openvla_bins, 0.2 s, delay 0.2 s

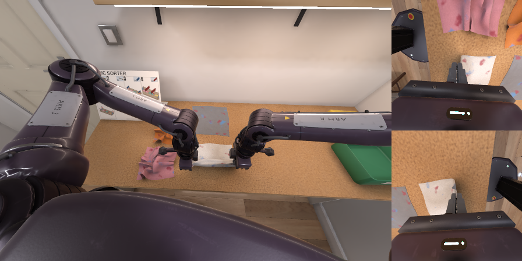R 183 145 599, 0 54 84, -6 84 -54, 2. L -36 151 604, 0 54 84, 5 -84 54, 2. Base. Camera 666, 0 -59 -81

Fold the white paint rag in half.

128 121 133 120 128 128 10 128 121 134 120 128 128 12 128 128 128
